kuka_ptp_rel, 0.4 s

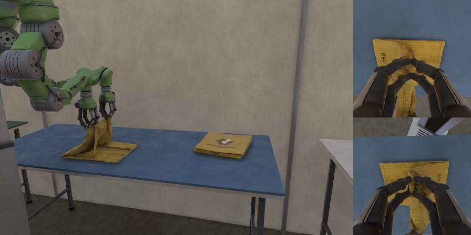R joints -33 -50 74 83 128 138 44, 314 -49 195, 0 0 -100, -44 90 0, 1, tips 18 -7 145, 18 10 146, -18 5 147, -18 -11 147. L joints -22 -8 63 51 130 134 -92, 488 36 194, 0 0 -100, 44 -90 0, 0, tips 18 3 147, 18 -12 146, -18 -5 148, -18 4 146. Torso joints 827. Base. Camera -342 -1241 548, 73 64 -24, 66 -75 -2

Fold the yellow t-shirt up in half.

R: PTP_REL {A1 2.74, A2 -0.37, A3 0.08, A4 0.05, A5 0.34, A6 -0.48, A7 -2.40}
R: GRIP(0.0)
L: PTP_REL {A1 -0.81, A2 3.08, A3 -1.98, A4 -1.59, A5 0.61, A6 -0.91, A7 1.43}
